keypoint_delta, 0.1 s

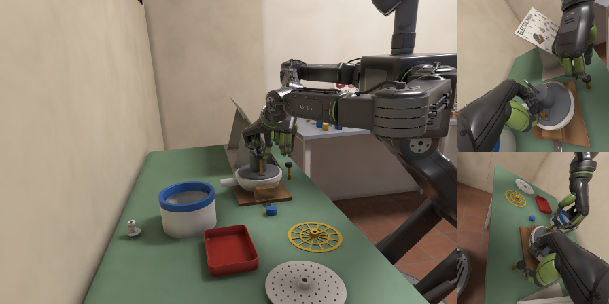R 190 347 1039, 0 100 0, -47 0 -88, 32, tips 15 23 124, 24 70 125, 6 71 125, -10 40 66, -22 39 60. L 80 312 912, -2 99 11, 53 11 -84, 17, tips 15 -31 124, 24 -62 126, 6 -63 125, -10 -41 57, -21 -41 51. Base. Camera 457, -2 31 95, 100 7 0

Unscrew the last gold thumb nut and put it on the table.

R500500500t500500500i500500500m500500500r500500500l501499499 L498499509500497501507504467t502484495i498508497m500509497r500498499l500499499 B500500500
